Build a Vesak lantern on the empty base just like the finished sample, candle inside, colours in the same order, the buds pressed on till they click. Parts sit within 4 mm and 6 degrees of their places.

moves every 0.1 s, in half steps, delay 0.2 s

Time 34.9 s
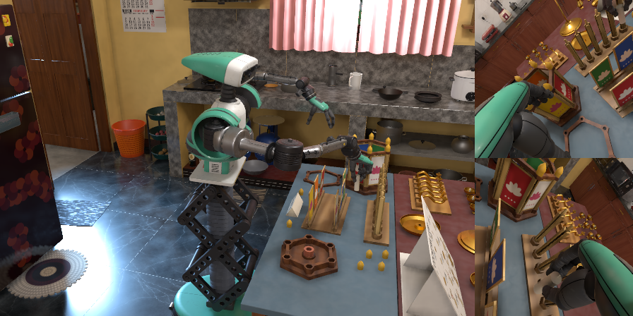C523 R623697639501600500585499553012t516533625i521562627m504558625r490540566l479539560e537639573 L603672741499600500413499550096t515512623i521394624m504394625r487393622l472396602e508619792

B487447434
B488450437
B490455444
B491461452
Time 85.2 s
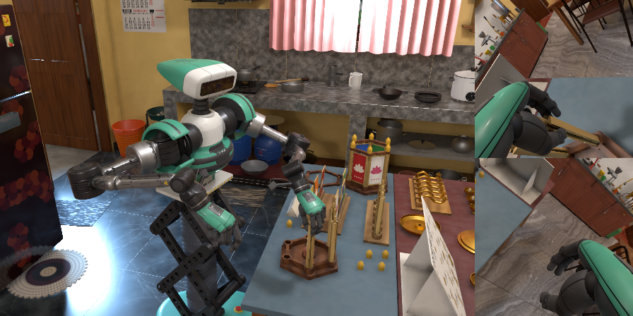C523 R490671499500600500595500468034t515522624i524571625m506571625r490540566l479539560e389637533 L564705565512599497454508588017t516469624i521435626m504439628r490459566l478461560e563669671

hold
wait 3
Lt499500500m500503499
Lt500501500m500501500
Li500499500m500499500
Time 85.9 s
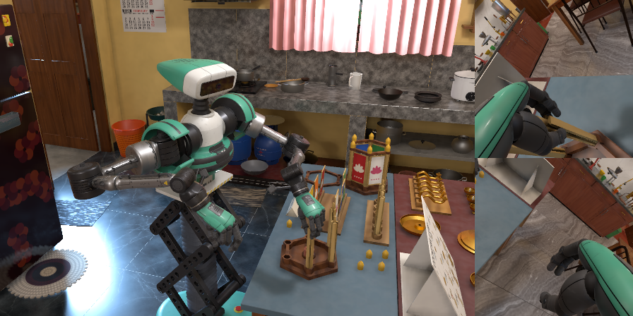C523 R490671499500600500595500468034t515522624i524571625m506571625r490540566l479539560e389637533 L564707565512599496454509588017t516469624i521435626m504439628r490459566l478461560e562670672

Lt500501500i500498500m500498500
Lt500502500i500497500m500497500
Lt500503500i500496500m500497500
L500500500t499508500i501492500m500489499
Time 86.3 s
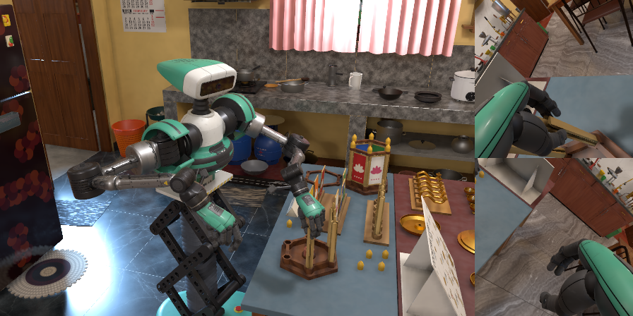C523 R490671499500600500595500468034t515522624i524571625m506571625r490540566l479539560e389637533 L564707565512599496454509588021t517471624i521434626m504438628r490459566l478461560e562670672

Lt499506500i502494500m501490498
Li502498500m502493498
Lm502498499
hold
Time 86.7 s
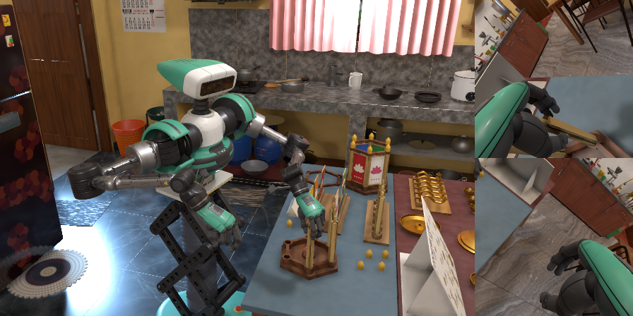C523 R490671499500600500595500468034t515522624i524571625m506571625r490540566l479539560e389637533 L564707565512599496454509588036t516478624i522427626m504428626r490459566l478461560e562670672

Lm501501500
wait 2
L500482500t499501500i500499500m500499500
L500462500
L500444500
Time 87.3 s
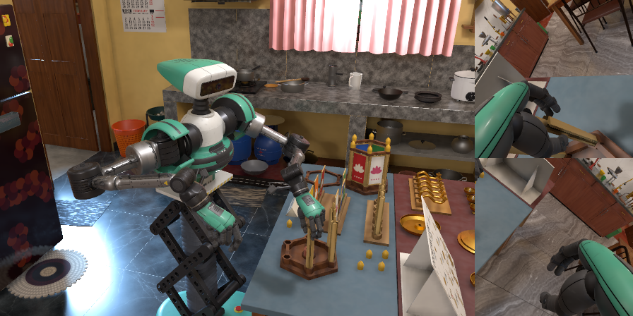C523 R490671499500600500595500468034t515522624i524571625m506571625r490540566l479539560e389637533 L564707565512599497454509588036t516479624i523428626m507428626r490459566l478461560e562669672

L500438500
L500430500
L505432505500498500500e513468494
L530448527500492500500
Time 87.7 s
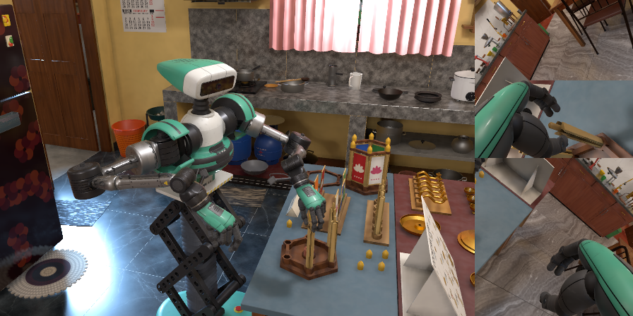C523 R490671499500600500595500468034t515522624i524571625m506572625r490540566l479539560e389637533 L564695565512599496454509588038t515480624i523427626m507427626r490459566l478461560e564665670

L557468551500484500500
L575486568500480502500
L578496572500478502500
L580502571500478502500
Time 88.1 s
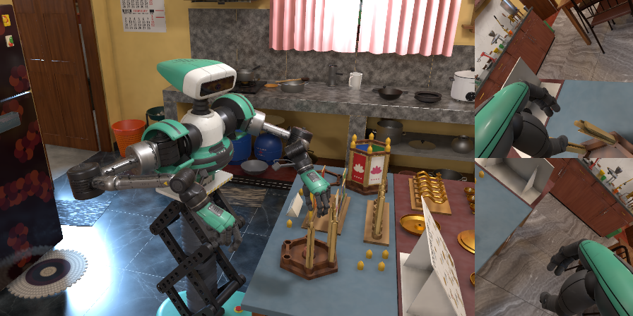C523 R490671499500600500595500468034t515522624i524571625m506571625r490540566l479539560e389637533 L572685572512599497447509584038t515480624i523427626m507427626r490459566l478461560e567661678

L579504570500478502500e500488565
L580502571500478502500e499484563
L580500571500478502500e496486556
L580502573500478502500e492490551
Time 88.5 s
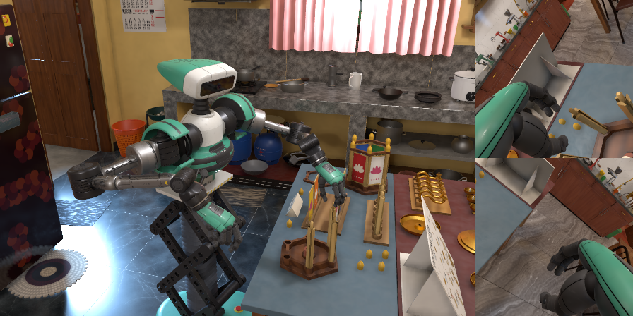C523 R490671499500600500595500468034t515522624i524571625m506571625r490540566l479539560e389637533 L589686588511599498434509574038t515480624i523427626m507427626r490459566l478461560e567659692

L580504573500478502500e493486547
L580502571500478500500
L580502571502478502500
L580502571502478502500
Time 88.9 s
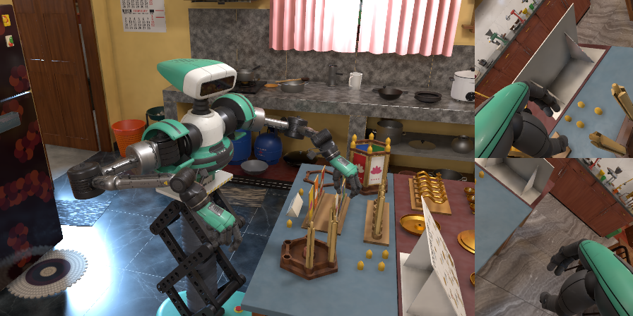C523 R490671499500600500595500468034t515522624i524571625m506571625r490540566l479539560e389637533 L605686604510600499422508563038t515480624i523427626m507427626r490459566l478461560e565656702

L580502571500478502500
L579500570500478502500
L580500573500478500500
L580502573500476500500
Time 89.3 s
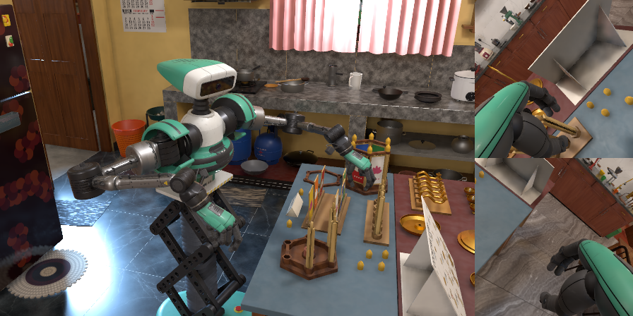C523 R490671499500600500595500468034t515522624i524571625m506571625r490540566l479539560e389637533 L622687619508600501413507549038t515480624i523427626m507427626r490459566l478461560e563654708

L579502570500476502500e499488508
L577502568502478502500e502488502
L573500563502480500500
L562504556500484500500
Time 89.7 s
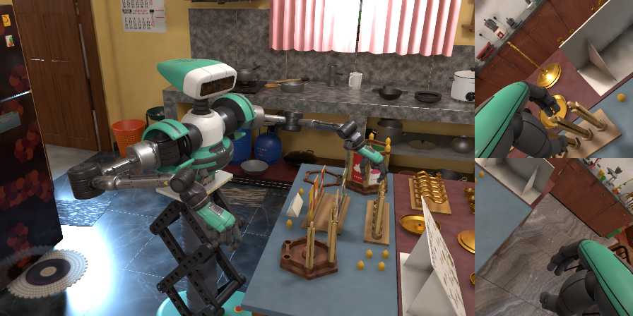C523 R490671499500600500595500468034t515522624i524571625m506571625r490540566l479539560e389637533 L638687635506600502406505534038t515480624i523427626m507427626r490459566l478461560e563652710

L550502544500486500500
L532512529
L514518514500496500500
L505514505
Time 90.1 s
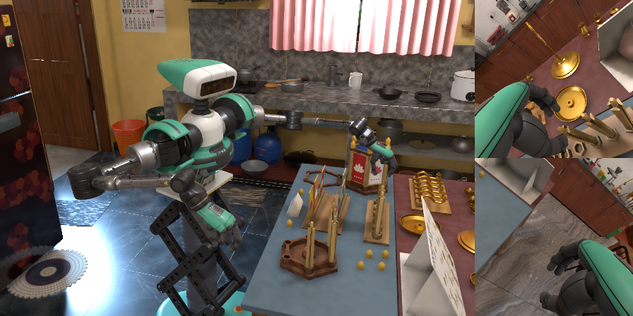C523 R490671499500600500595500468034t515522624i524571625m506572625r490540566l479539560e389637533 L650688646505600503403504523038t515480624i523427626m507427626r490459566l478461560e564652709

L502504500
hold
hold
L500516502
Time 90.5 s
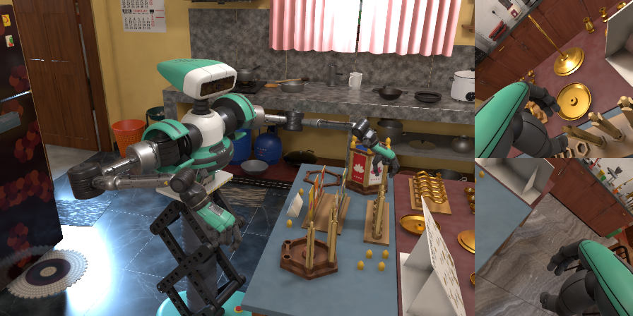C523 R490671499500600500595500468034t515522624i524571625m506571625r490540566l479539560e389637533 L652690647505600502403504522038t515480624i523427626m507427626r490459566l478461560e563653709

L500532502500500498500
L500546502
L500548500
L500550500
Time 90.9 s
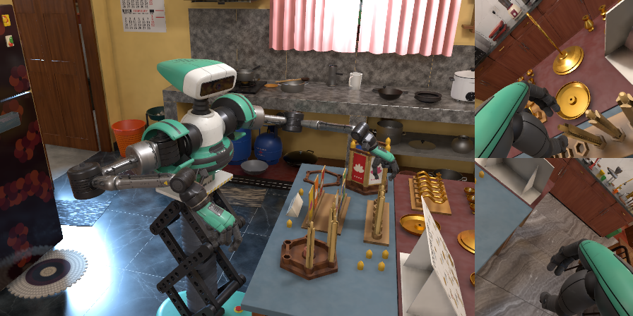C523 R490671499500600500595500468034t515522624i524571625m506571625r490540566l479539560e389637533 L652696647505600503403505522038t515480624i523427626m507427626r490459566l478461560e563654709

L500546500
L498540500
L498528500
L500514500
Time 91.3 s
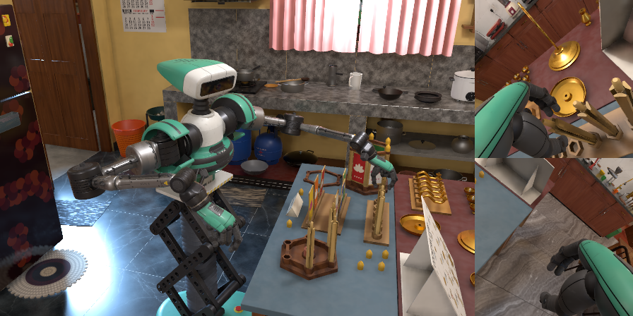C523 R490671499500600500595500468034t515522624i524571625m506572625r490540566l479539560e389637533 L652706647505600503403505522038t515480624i523427626m507427626r490459566l478461560e562658708

L500504500
hold
hold
Lt501492500i498504500m498505500
Lt501490500m498504501
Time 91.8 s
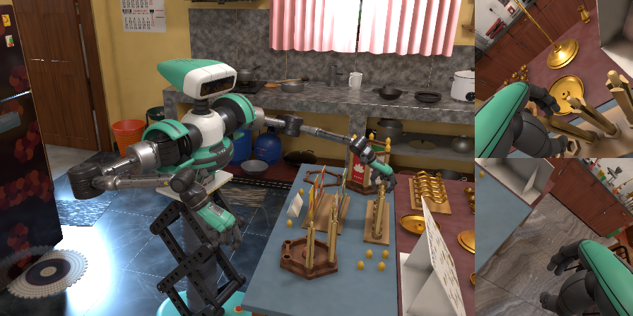C523 R490671499500600500595500468034t515522624i524571625m506571625r490540566l479539560e389637533 L652708647506600503403505522038t515480624i523427626m507427626r490459566l478461560e562658708

Li498504500m498504501
Li499505500m498504501
Lm499504501
Li500503500m500504501
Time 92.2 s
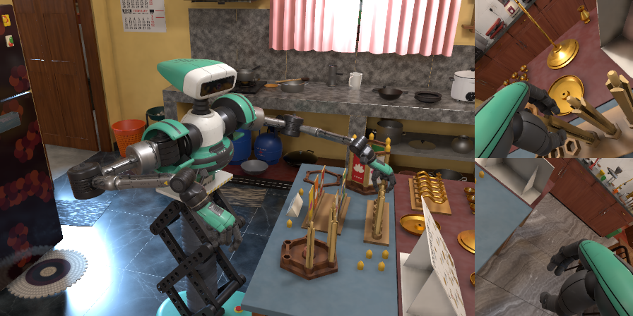C523 R490671499500600500595500468034t515522624i524571625m506571625r490540566l479539560e389637533 L652708647506600503403505522023t516470624i521432626m504432627r490459566l478461560e562658708

Lm500504500
Lm500505499
Lm500506499
Lm500506499
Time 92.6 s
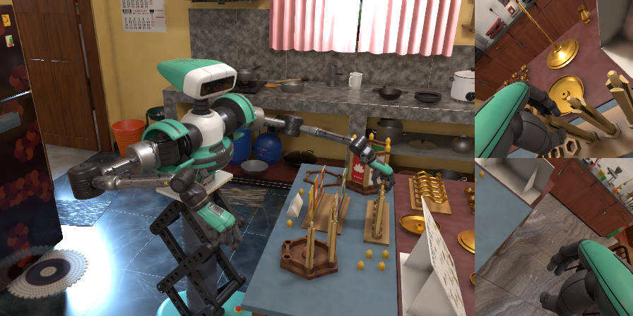C523 R490671499500600500595500468034t515522624i524571625m506571625r490540566l479539560e389637533 L652708647506600503403505522019t516470624i521435626m503437627r490459566l478461560e562658708

Lm501506499
Lt500498500m501506498
L500496500t500496499
L500482500t500494499
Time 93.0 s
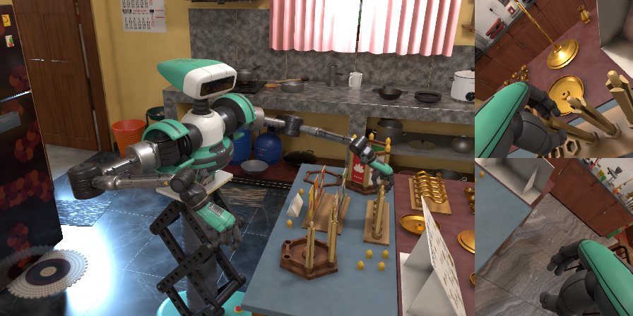C523 R490671499500600500595500468034t515522624i524571625m506572625r490540566l479539560e389637533 L652708647506600503403505522019t516472625i521435626m504440627r490459566l478461560e562658708

L502464500502500500500t500492499
L502460500
L500466500e504484501
L500480500
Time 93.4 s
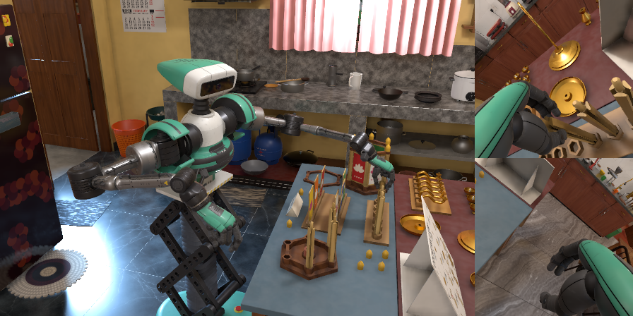C523 R490671499500600500595500468034t515522624i524571625m506571625r490540566l479539560e389637533 L652702647505600504403504522018t516470625i521435626m504440627r490459566l478461560e562657708

hold
hold
hold
L500480500500506500500
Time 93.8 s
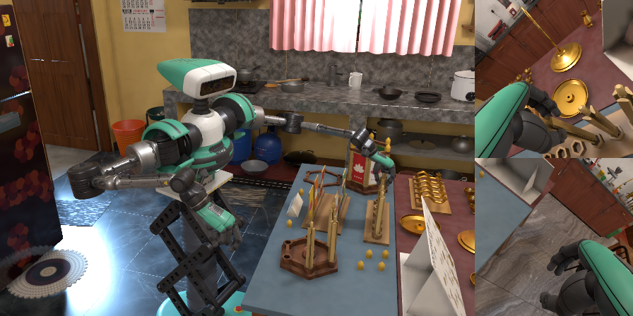C523 R490671499500600500595500468034t515522624i524571625m506571625r490540566l479539560e389637533 L652700647505600504403504522018t517470625i521435626m504440627r490459566l478461560e563655708

L500458500500512500500
L500436502500516500500
L498424500500520500500
L498408500500524500500
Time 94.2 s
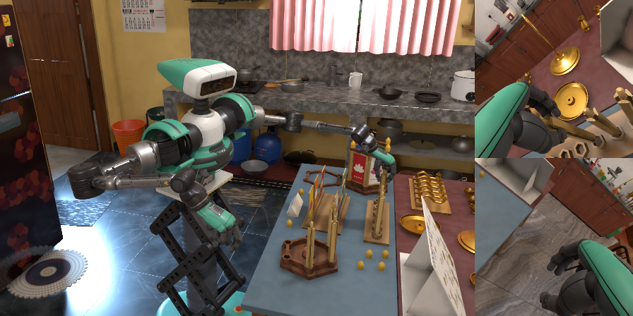C523 R490671499500600500595500468034t515522624i524571625m506571625r490540566l479539560e389637533 L652692647505600503404504529018t517470625i521435626m504440627r490459566l478461560e563653709

L500398500500526500500
L498390500500528500500
L494390497500532500500
L484400496500534500500
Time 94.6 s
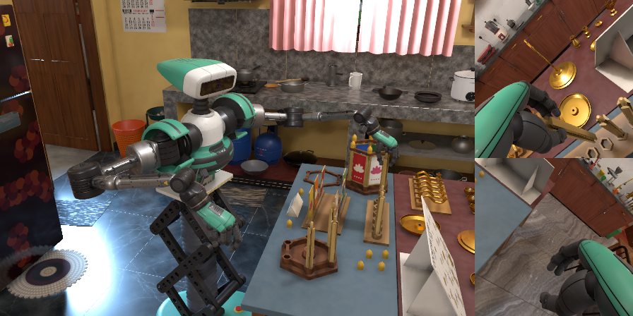C523 R490671499500600500595500468034t515522624i524571625m506571625r490540566l479539560e389637533 L652672647506600502412504547018t517470625i521435626m504440627r490459566l478461560e564647709

L475412490500536500500
L464428486500536500500e505474497
L452446483502536500500
L440466479502536500500
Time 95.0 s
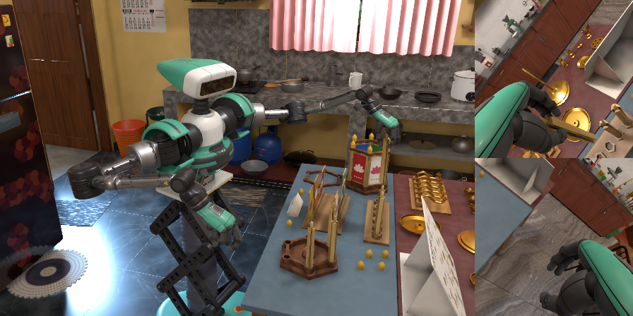C523 R490671499500600500595500468034t515522624i524571625m506572625r490540566l479539560e389637533 L647653645507600501427505568018t517470625i521435626m504440627r490459566l478461560e566642707

L433482476500536502500
L425500473500536502500
L418512468500536502500
L412522467500536502500
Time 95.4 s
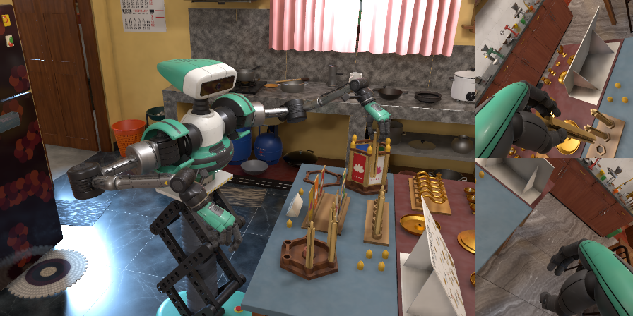C523 R490671499500600500595500468034t515522624i524571625m506571625r490540566l479539560e389637533 L633648639507600500448504585018t517470625i521435626m504440627r490459566l478461560e565641710

L408524464500538502500
L406526464502538502500
L406528464502536502500e492506515
L408528466500536502500
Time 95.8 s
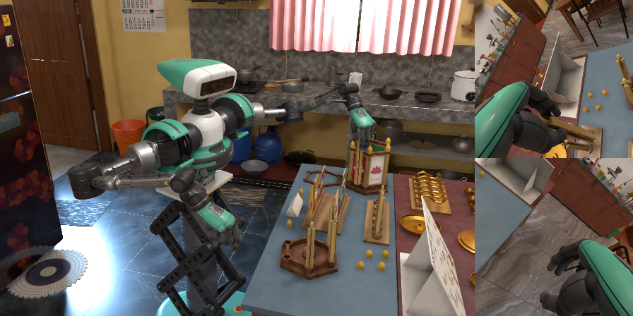C523 R490671499500600500595500468034t515522624i524571625m506571625r490540566l479539560e389637533 L614653631507600499473503596018t517470625i521435626m504440627r490459566l478461560e562644714

L408528466500536502500
L406528464499536504500
L408530464501536504500
L412534465502536502500
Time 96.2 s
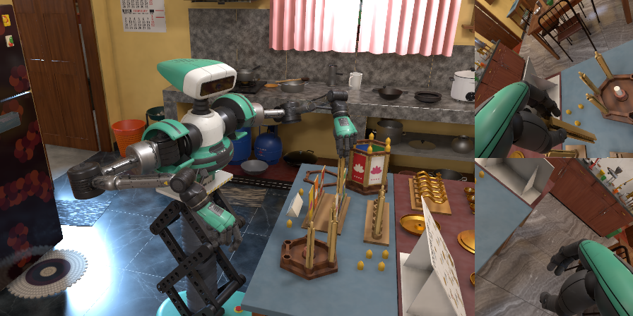C523 R490671499500600500595500468034t515522624i524571625m506571625r490540566l479539560e389637533 L595659623506600497499503600018t517470625i521435626m504440627r490459566l478461560e561646716

L418538468500538502500
L425546471500538502500
L435558476500536502500
L452574483500534502500
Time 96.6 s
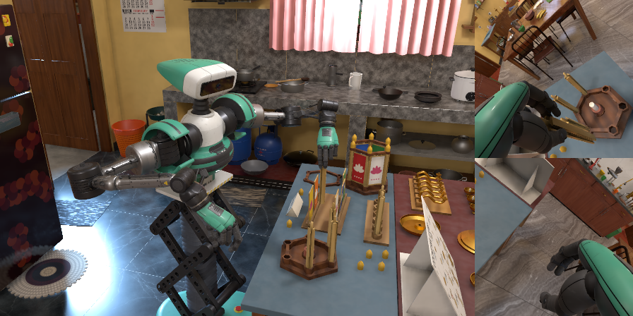C523 R490671499500600500595500468034t515522624i524571625m506571625r490540566l479539560e389637533 L578667616504600497526502596018t517470625i521435626m504440627r490459566l478461560e562651713

L471584490500532502500e495526495
L487584494500528500500e494524497
L496574497500522500500e494524497
L498558500500514500500e496518497
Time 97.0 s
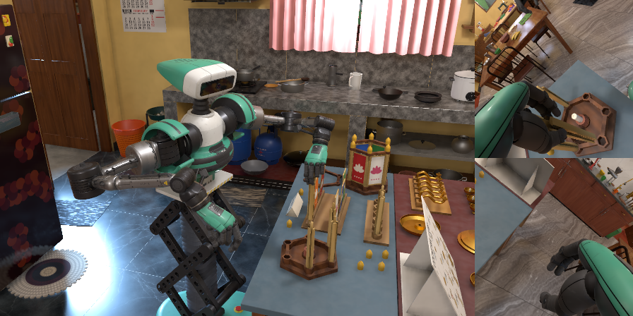C523 R490671499500600500595500468034t515522624i524571625m506572625r490540566l479539560e389637533 L570684613503600496548502588018t517470625i521435626m504440627r490459566l478461560e561656712

L500542500500510500500
L500528500500506500500
L500518500
L500514500
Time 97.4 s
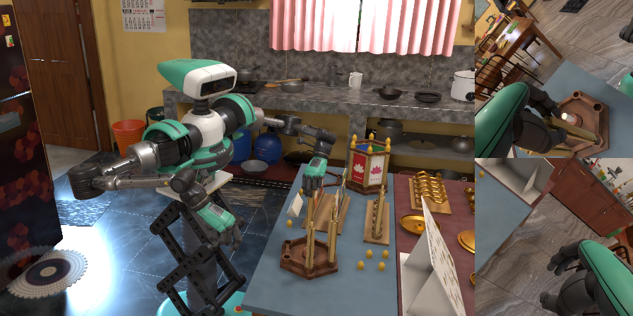C523 R490671499500600500595500468034t515522624i524571625m506571625r490540566l479539560e389637533 L570694613502600496555502583018t517470625i521435626m504440627r490459566l478461560e560659711

L500514502
L500514502
L500512500
hold
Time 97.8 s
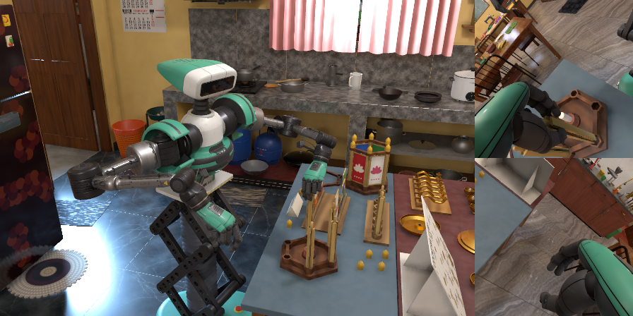C523 R490671499500600500595500468034t515522624i524571625m506571625r490540566l479539560e389637533 L570697613502600496555502583018t517470625i521435626m504440627r490459566l478461560e560660711

L500502500
hold
hold
L500502500
L502506500500498500500
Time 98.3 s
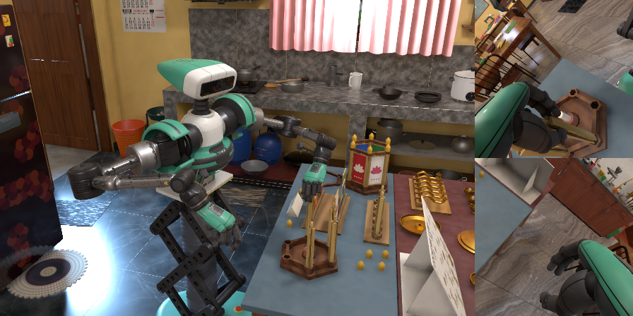C523 R490671499500600500595500468034t515522624i524571625m506572625r490540566l479539560e389637533 L570698613502600496555502583018t517470625i521435626m504440627r490459566l478461560e560661711

L502508500
L502510500500498500500
L500512500
L498514500
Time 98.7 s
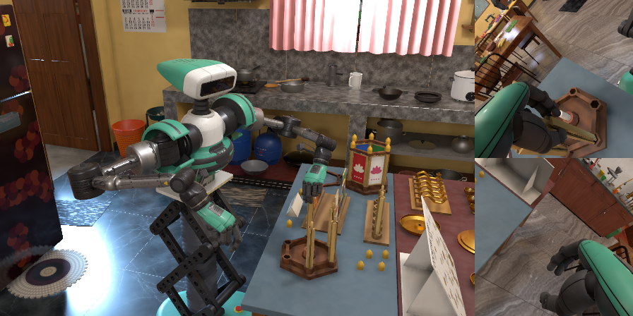C523 R490671499500600500595500468034t515522624i524571625m506572625r490540566l479539560e389637533 L571700613502600496554502584018t517470625i521435626m504440627r490459566l478461560e559661712

L500516500
L500522500
L502524502498500500500
L502522502
